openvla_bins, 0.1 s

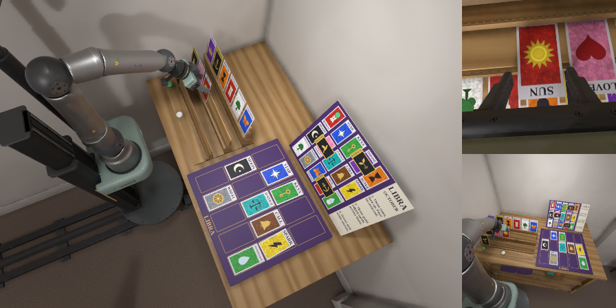R -118 -301 1104, 51 12 85, -39 -85 35, 72. Camera 1860, 0 -38 -92

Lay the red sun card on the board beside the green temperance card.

129 128 130 128 128 128 167
